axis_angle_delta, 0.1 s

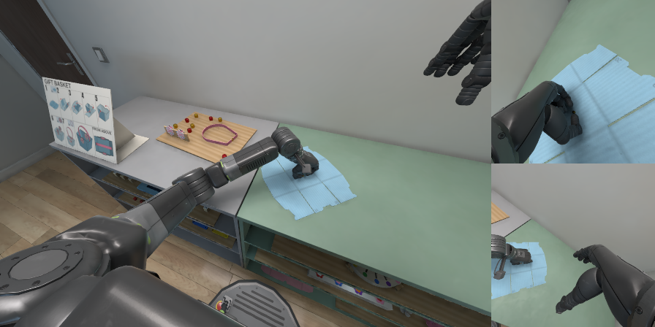R 461 -164 407, 0 0 -100, 100 0 0, 96, tips 15 -12 123, 21 106 124, 4 106 125, -13 107 122, -28 104 102. L 555 -21 -3, 0 0 -100, -64 77 0, 8, tips 18 -30 106, 18 -63 107, 7 -43 74, -10 -40 66, -21 -39 59. Base. Head 22 44. Camera 94 29 509, 63 27 -73, 37 -93 -2

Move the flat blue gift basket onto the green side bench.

right position: 0.0 0.0 0.0
left position: 0.0 0.1 -0.2; rotation: 0.80 0.60 0.06 0.2; gripper: 0.8; thumb: 0.0 -0.1 0.0; index: 0.0 0.0 0.1; middle: 0.0 0.0 0.0; ring: 0.0 0.0 -0.1; little: 0.0 0.0 0.0
